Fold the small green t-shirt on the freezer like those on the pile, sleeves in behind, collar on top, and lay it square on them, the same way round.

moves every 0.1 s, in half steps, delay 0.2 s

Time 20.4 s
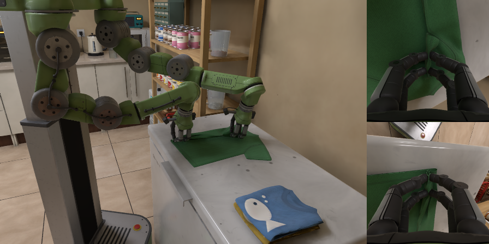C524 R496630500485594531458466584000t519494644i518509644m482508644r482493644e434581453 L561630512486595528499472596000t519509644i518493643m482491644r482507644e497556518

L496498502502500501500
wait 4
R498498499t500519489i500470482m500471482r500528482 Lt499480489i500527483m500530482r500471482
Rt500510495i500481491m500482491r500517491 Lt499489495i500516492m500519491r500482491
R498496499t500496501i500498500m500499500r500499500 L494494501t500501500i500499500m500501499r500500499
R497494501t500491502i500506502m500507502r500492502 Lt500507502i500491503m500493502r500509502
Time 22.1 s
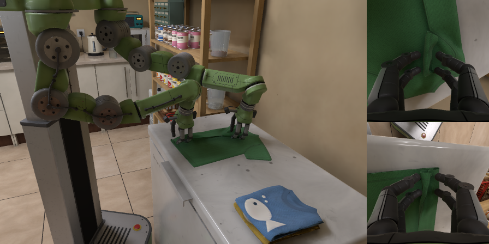C524 R498628498485594530458467584030t519477647i518523647m482523647r482478647e435580453 L562628510486595527499472596030t519523647i518477647m482477646r482523646e498554517

R510482478484502492500 L508480477485500493500
R510474478480502490500 L507474478482500491500
R510460473476500489500 L509460475479500489500e488518511
R510448473474500488500 L510448473478500490500
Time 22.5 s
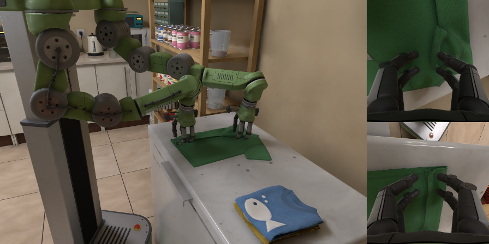C524 R500625493490597521457477587036t519474647i518526647m482526647r482474647e435578453 L564625505491598519498481598036t519526647i518474647m482474647r482526647e497554517

R506432483477500488500 L507430481478500490500
R503428492479500491500e509466515 L500426493482500491500e495500511
R499450497487500494500e511484512 L496450500490500494500e492498512
R497482501e506492506 L497482501e498498503
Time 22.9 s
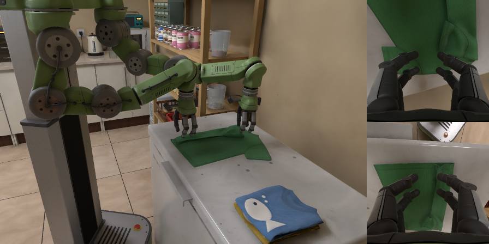C524 R502613488499600504456496590036t519474647i518526647m482526647r482474647e435571455 L567613500499600503497497600036t519526647i518474647m482474647r482526647e494557520

Le503496502
hold
hold
hold
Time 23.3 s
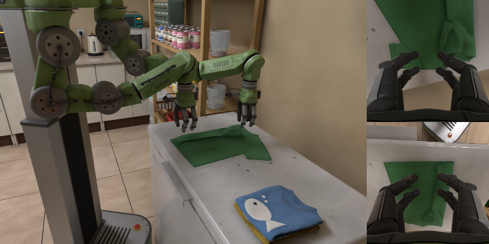C524 R502609488501600500456500590036t519474647i518526647m482526647r482474647e435569456 L567609500501600500497500600036t519526647i518474647m482474647r482526647e493557521

R497498501
L487504513494500501500
R501500498 L471516538486502500500
R503502499500498500500 L459524552481504500500
R503502502 L461524553478506500500
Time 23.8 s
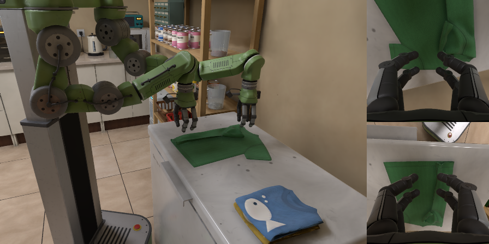C524 R503609488501600500456500590036t519474647i518526647m482526647r482474647e435568456 L566609501500600499497501600036t519526647i518474647m482474647r482526647e492558522

R503502499 L466524545478506500500
R504502498500498500500 L473528538480504501500
R505500496 L480528528480504501500
R507500497500498500500 L485528519480504501500
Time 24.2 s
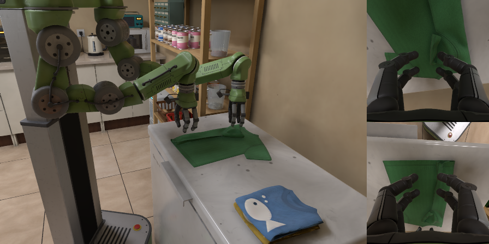C524 R503610488500600500455500589036t519474647i518526647m482526647r482474647e436569456 L559614510500599485500515599036t519526647i518474647m482474647r482526647e483569532

R507502497 L492530512483504501500
R505504496500498500500 L497534505
R505504496 L502532501
R507502497500498500500 L503526499
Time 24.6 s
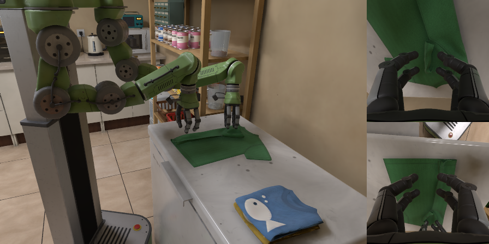C524 R505610488500600500454500589036t519474647i518526647m482526647r482474647e438568456 L555622516499595469504531595036t519526647i518474647m482474647r482526647e480575538

R507502497 L505518496
R507502497500498500500 L510508492
R507502497 L516502489
R507502497500498500500 L522500484
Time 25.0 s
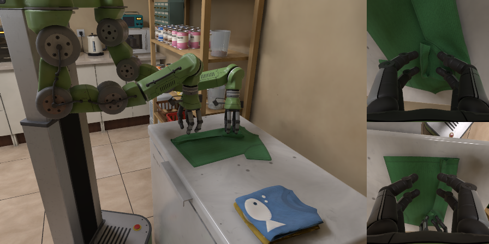C524 R507611487500600500453500588036t519474647i518526647m482526647r482474647e439569457 L556628516498595469504531595036t519526647i518474647m482474647r482526647e480576538

R507504497498496499500 L527498480
R507502497 L528498475
R507502497501498498500 L530498472
R507502497 L532498473
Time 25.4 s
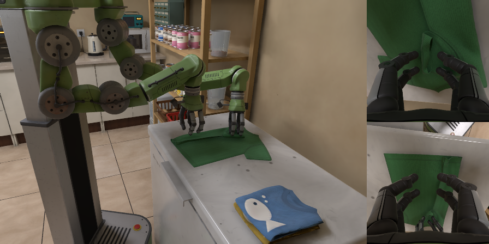C524 R509612487500600500451500587036t519474647i518526647m482526647r482474647e441569457 L562628512498595469504531595036t519526647i518474647m482474647r482526647e485573537

R507502497500498500500 L531498475
R507504497500496500500 L527498477
R507504497 L522498484
R506502499500498500500 L518498488
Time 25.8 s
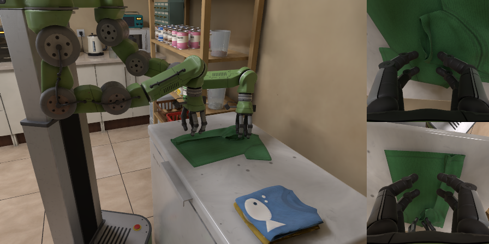C524 R511613487500600500450500586036t519474647i518526647m482526647r482474647e442569457 L569629507498595469504531595036t519526647i518474647m482474647r482526647e493567534

R506500499 L510494492506498499500
R504502498500498500500 L504490493513496499500
R504502498 L503482495519496500500
R505502496500498500500 L502472497522496500500
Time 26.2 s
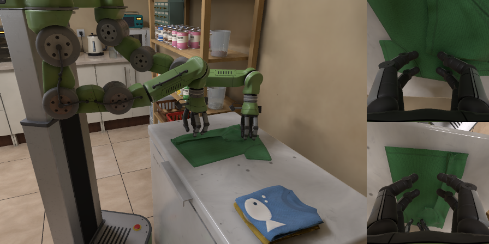C524 R513614486500600500448500585036t519474647i518526647m482526647r482474647e444569458 L574629504498595470503530595036t519526647i518474647m482474647r482526647e498561532

R505500496 L500466496522496500500
R504500498 L499462497522494500500
R501502498 L499456497522494500500
R501502498500498500500 L497454498522496500500
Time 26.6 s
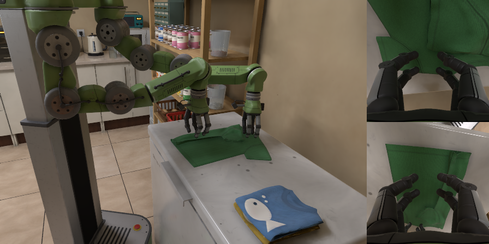C524 R515614486499600500447500585036t519474647i518526647m482526647r482474647e445569458 L575624504499599484500516599036t519526647i518474647m482474647r482526647e499556527

L497462498517498499500
L496482500
L496494500
hold
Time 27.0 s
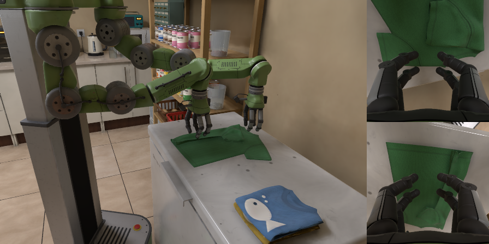C524 R515615486499600500446500584036t519474647i518526647m482526647r482474647e446569458 L575615504500600499497501600036t519526647i518474647m482474647r482526647e500551522

hold
hold
R498498499 B500499499
B504492489
B509480473
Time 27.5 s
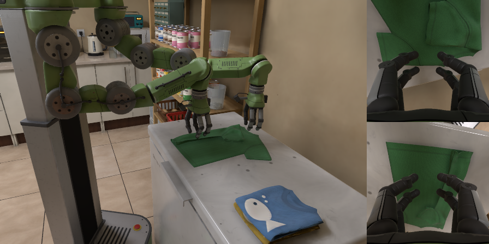C524 R515615486499600500446500584036t519474647i518526647m482526647r482474647e446569458 L575615504500600500497500600036t519526647i518474647m482474647r482526647e500550522

B512470462
R501502484503500499500 B511471463
B508482477
hold
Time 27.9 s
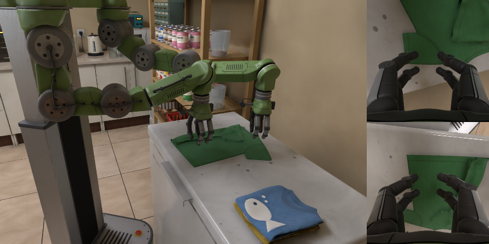C524 R517615467499600499453500588036t519474647i518526647m482526647r482474647e445569447 L577615480500600499505501600036t519526647i518474647m482474647r482526647e503550507

hold
hold
hold
hold
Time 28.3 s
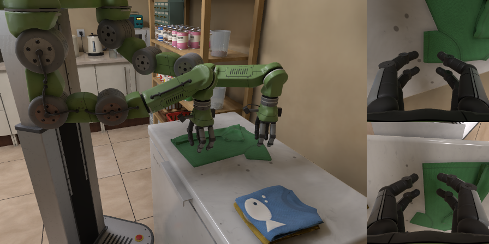C524 R516615460500600500456500590036t519474647i518526647m482526647r482474647e444569440 L578615471500600500508500600036t519526647i518474647m482474647r482526647e505550498

hold
hold
hold
hold
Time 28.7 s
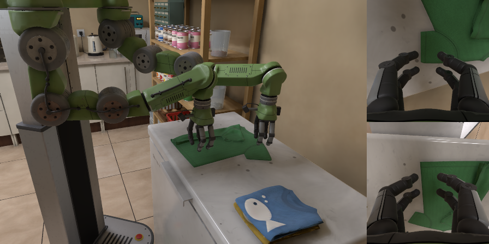C524 R517615460499600500456500590036t519474647i518526647m482526647r482474647e444569440 L578615471500600500508500600036t519526647i518474647m482474647r482526647e505550498

R496500507t500501500i500499500m500499500 Lr500499500
R499508502t500503499i500497499m500497499r500503499 L496508502i500501500m500501500
R499518497t500507498i500490497m500490497r500509497 L497518498
R499526494502500501500t500502500i500498500m500497500r500502500 L498526496503500499500t500499500
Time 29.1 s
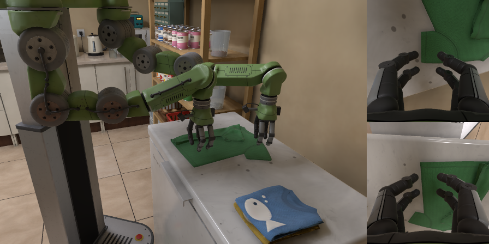C524 R516615461500600500455500590035t519475647i518526647m482526647r482474647e444569440 L578615472500600500508500600036t519526647i518474647m482474647r482526647e505550498

R498532496t500505499i500492498m500492498r500507499 L498530499
R497534498503500499500t500498501i500503502m500503502r500497502 L497534501503500499500
R496536500503500499500m500503501r500498501 L496534502
R497536501 L497532501501500498500
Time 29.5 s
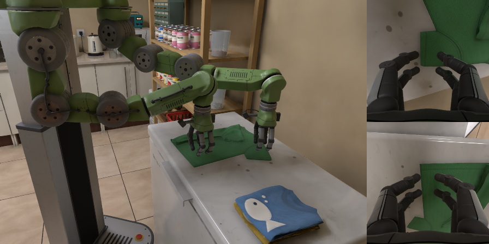C524 R517621460499600501455499590024t519480646i518519645m482519645r482480645e444572440 L578622471500600501508499600034t519525647i518475647m482475647r482525647e505551498

R498534499i500502500 L497532501501500498500
R497528498 L497528501
R497520498503500499500 L494520501501500498500e514462493
R498510499 L494508501e508466495
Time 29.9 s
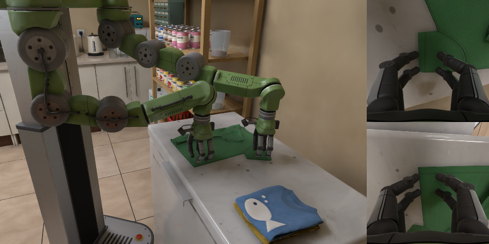C524 R517629460499600502455498590030t519477647i518523647m482523647r482477646e443576440 L579629472500600502508498600034t519525647i518475647m482475647r482525647e507550497

R498504499
hold
hold
L493498503
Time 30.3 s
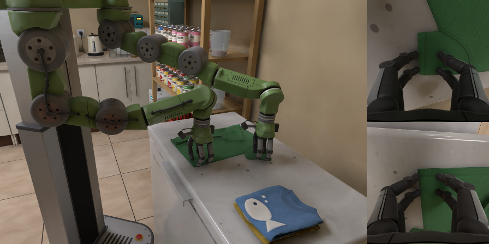C524 R517632460499600503456497590030t519477647i518523646m482523647r482477646e443578439 L579631471501600503508497600034t519525647i518475647m482475647r482525647e509544496

hold
R497500501 L492498502
R497504501 L492500502
R497506501 L492502502
R498506499 L492502502
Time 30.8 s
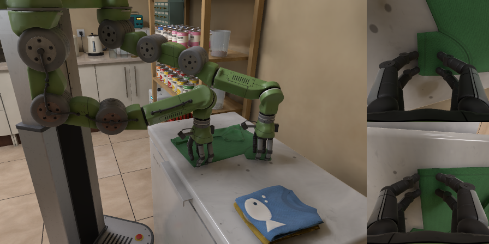C524 R517632460499600503456497590030t519477647i518523646m482523647r482477646e443578439 L578632472500600503508497600034t519525647i518475647m482475647r482525647e509544496

R498506499
hold
hold
hold
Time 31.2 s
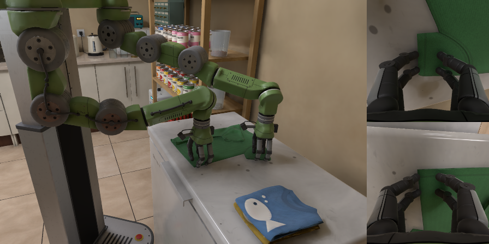C524 R517632460499600503456497590029t519477646i518523646m482523646r482477646e443579439 L578632472501600503508497600034t519525647i518475647m482475647r482525647e509544496

Le496522502
L497500501m500499500
R496504500t500499500i500500501e503506499 Le503508499
Rm500501500r500499500e504512500 Le510480495
R498504499i500501501e506514502 Lt500501500e512470496
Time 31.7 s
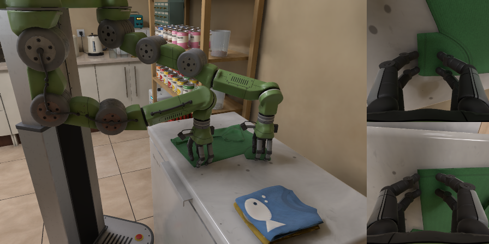C524 R517632460499600503456497590029t519478646i518523646m482523646r482478646e443578439 L578632472501600503508497600034t519525647i518475646m482475646r482525647e508547496

Re506514502 Le511476498
Rt499499501r500499501e504514500 L496498502e508486498
Rm500501501e504514500 Lt499500500e506494499
Re504512500 Le504500498
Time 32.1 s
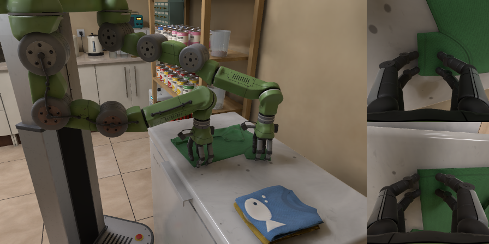C524 R517632460499600503456497590030t519477646i518522646m482523646r482477646e443581439 L578632472501600503508497600034t519525647i518475646m482475646r482525646e510541495

Re504510500 Le503502499
Rt500499500 L494500501
Lt501500500
hold
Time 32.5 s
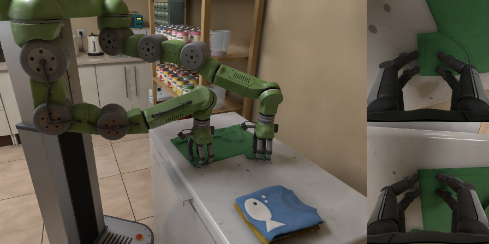C524 R517632460499600503456497590030t518477647i518523647m482523647r482477647e444583439 L578632472501600503508497600034t518525647i518475646m482475646r482525646e511539495

Rr500499500 Lm500500501
Rt501500500
Lm500501500
Rm500501500
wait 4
Ri500502500 Lt499500500
Lm500499500
hold
hold
R498498499t499500500i500501501 L497498501r500501500
R498500499 L497500501
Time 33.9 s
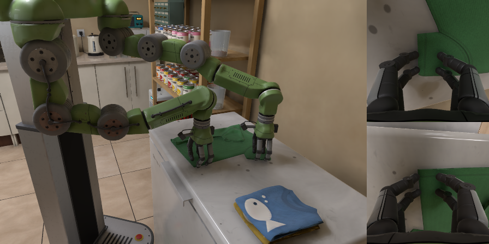C524 R517632460499600503455497589031t519477647i518523646m482523647r482477647e444583439 L578632472501600503508497600034t518525647i518475646m482475646r482525647e511538495

R499504502 L496502502
R497506501i500499500r500501500 L494502501t501500500r500501501
Rm500499500 L494504501
Rt501500500
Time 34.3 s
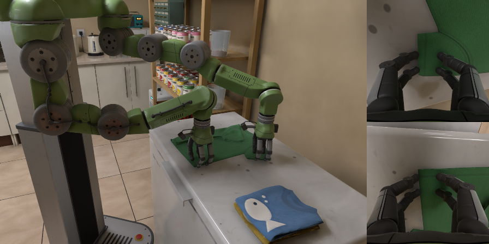C524 R517632460499600503456497590031t518477647i518523647m482523647r482476647e444583439 L578632472501600503508497600034t518525647i518475646m482475646r482525646e511539495

L496506502
R498508499
hold
R497508501
R496506502 L495506504
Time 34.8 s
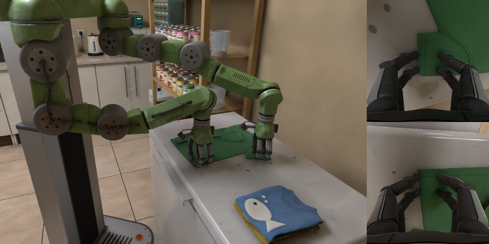C524 R517632460499600503456497590030t519477647i518523647m482523647r482477647e444583439 L578632472501600503508497600034t519525647i518475646m482475646r482525647e511539495

Rt500502499i500497499m500497499r500504499 L496506507t500498500i500503500m500503500r500497500
R495506504t500506498i500491497m500491497r500509497 L497506508t500493498i500510497m500511497r500489497
Rt500512496i500483494m500483494r500518494 L496506509t500485495i500522493m500521493r500479492
R495506504t500518494i500476490m500476490r500524490 L495506508t500478491i500531486m500531486r500469486
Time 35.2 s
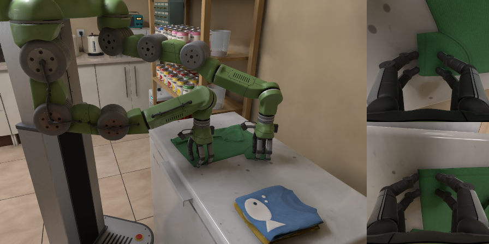C524 R517632460499600503456497590030t519477646i518522646m482522646r482477647e444583439 L578632472501600503508497600034t519525646i518475646m482475646r482524647e511539495

R495504504t500520492i500473487m500473487r500527487 Lt500479491i500528486m500528486r500472486
R495502504t500514495i500482493m500482492r500518492 L495500504t500488496i500516493m500518492r500482493
R495502504t500510496i500486494m500484493r500516493 L497500505t500490497i500513495m500516494r500484494
R495504504t500509497i500488496m500486495r500514495 L497500505t500492498i500512496m500515495r500486495
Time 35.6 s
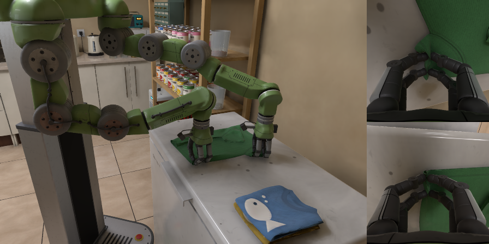C524 R516633461499600503456497590001t519490642i518507641m482508641r482492642e443584440 L578633473501600503508497600000t519510641i518494640m482492641r482507641e511539496

R495506504i500488495 L496502507t500488495i500517492m500519491r500482491
R495506504 L496506507t500489496i500516493m500518492r500483492
R494508506t500517492i500479488m500477487r500524487 L497506508t500483492i500524487m500526485r500475486
R496508507t500520490i500475485m500473484r500528484 L497506508t500482490i500526485m500528483r500473484
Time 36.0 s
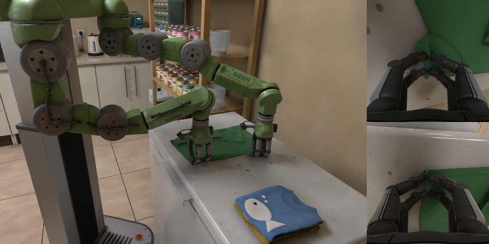C524 R516633462499600503455497590001t519489644i518506642m482508643r482492643e443584440 L578633474501600503508497600000t519509643i518493642m482491643r482507643e512538496

Rt500521489i500474484m500472483r500528483 L497508508t500481490i500527484m500529483r500472483
R495506504r500528483
Rr500529483 L496506507
R496508502 Li500528484
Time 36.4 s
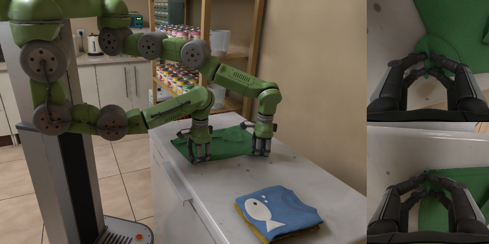C524 R516633462499600503456497590000t519490644i518506642m482508643r482492643e443584440 L578633475501600503508497600000t519508643i518493642m482492643r482507643e512538497

Lm500529482
Rm500471483 Lr500471483
Lt500481489
R496506502
Ri500473484r500529482 Lt500480489
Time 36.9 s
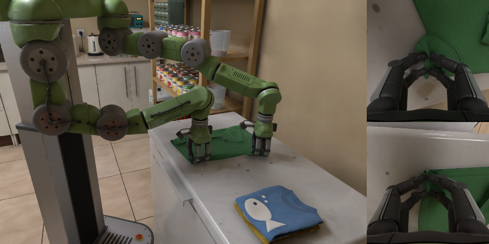C524 R515633463499600503456497590000t519490644i518506642m482508643r482493643e443584440 L578633475501600503508497600000t519508643i518493643m482492643r482507643e512537497

Lm500530482
hold
Lr500471482
Rt500521489
hold
hold
Rm500471482
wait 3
R497504501 L498500503502496504500
R497502501500500500500 L498492503503492509500
R497500501498500499500 L497482505503490509500i500528483e487582506
R496498502 L491474506503488507500e487566506
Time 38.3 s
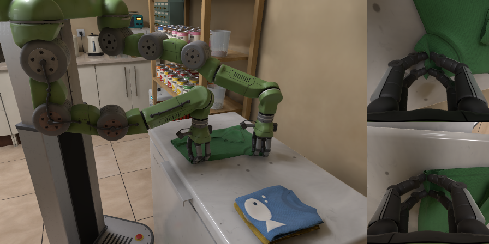C524 R515633463499600503456497590000t519490644i518506643m482508643r482492643e443584440 L578633476498600504506496600000t519509644i518493643m482491644r482507643e512539497

R496494502498500499500 L487468509505486503500e496528502
R496492502t500521488 L485468512505486503500e500506500
R495492504498500499500i500472483 L489466514505484503500e502498504
R495492504497500498500 L485472519505484503500
